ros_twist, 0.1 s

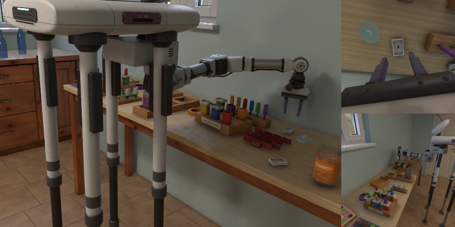R 813 -279 964, 0 1 -100, -34 94 1, 50. Base. Camera -589 -966 1407, 65 70 -31, 74 -67 4

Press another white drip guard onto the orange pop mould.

twist: {linear: {x: 0.005, y: 0.003, z: -0.115}, angular: {x: -0.03, y: 0.00, z: -0.41}}
gripper: {position: 0.050}
cmd_vel: {linear: {x: 0.000, y: 0.000}, angular: {z: 0.00}}
